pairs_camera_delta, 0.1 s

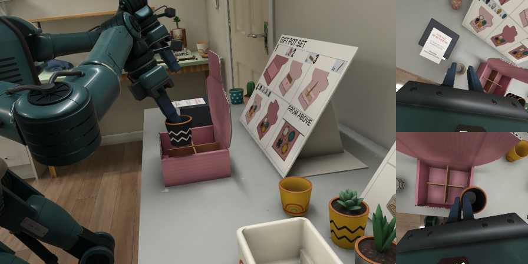R -52 -27 713, 47 80 36, 43 15 -89, 6. L -69 -189 957, 51 79 35, 38 16 -91, 26. Base. Camera 363, -10 -93 -35

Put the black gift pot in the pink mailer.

R: position x=-9 y=-19 z=+44 rotation rx=+0.0 ry=-2.4 rz=-0.7 grip=-6 | L: position x=+0 y=+0 z=+0 rotation rx=+0.0 ry=+0.0 rz=+0.0
